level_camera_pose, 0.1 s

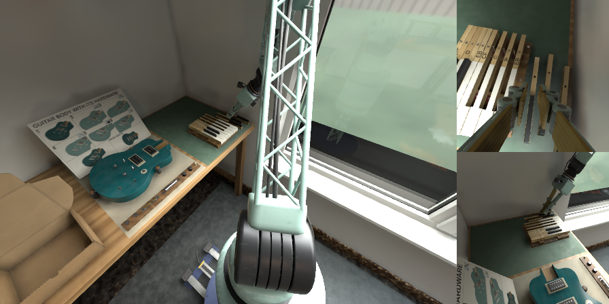R 18 639 959, -48 82 31, 55 1 83, 21. Base. Camera 1577, 0 72 70, 100 0 0
R505660490452582531555501583021 B500500500

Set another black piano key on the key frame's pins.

R505661490453582532556500583021
